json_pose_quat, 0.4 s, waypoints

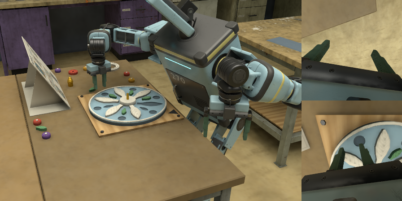R 372 -344 86, 0 0 -100, -100 4 0, 38. L 422 496 243, 0 0 -100, -69 72 0, 110. Base. Camera 1188 1075 835, -56 -69 -46, -78 62 1
{"right": {"position": [0.372, -0.344, 0.086], "rotation": [0.001, -0.693, 0.721, 0.001], "gripper": 0.038}, "left": {"position": [0.422, 0.496, 0.243], "rotation": [0.000, -0.373, 0.928, 0.001], "gripper": 0.110}, "base": [0.000, 0.000, 0.000]}

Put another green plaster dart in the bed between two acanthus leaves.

{"right": {"position": [0.361, -0.406, 0.085], "rotation": [-0.001, -0.458, 0.889, 0.002]}}
